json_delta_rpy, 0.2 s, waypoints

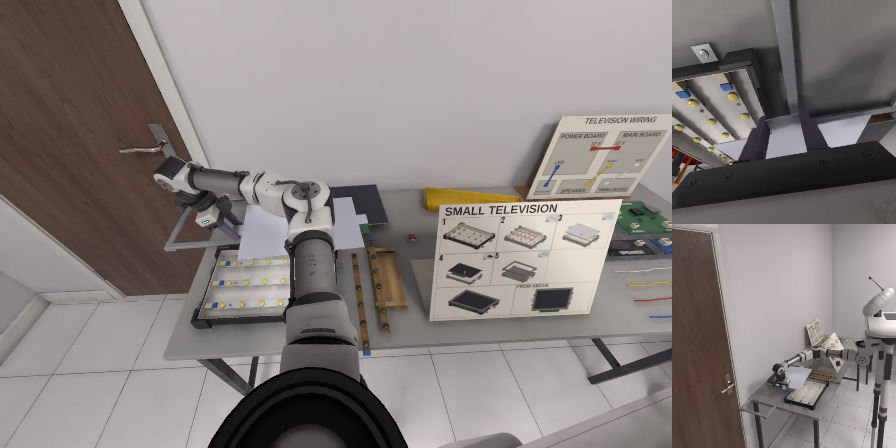R 812 141 84, -4 -38 -93, 99 -13 1, 39. Base. Camera 248 -20 627, 68 -18 -72, -25 -97 0

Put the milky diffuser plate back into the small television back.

{"arm": {"position": {"x": -49.9, "y": 46.0, "z": 0.4}, "rotation": {"roll": -0.4, "pitch": 0.6, "yaw": -1.5}, "grip": 0.27}}
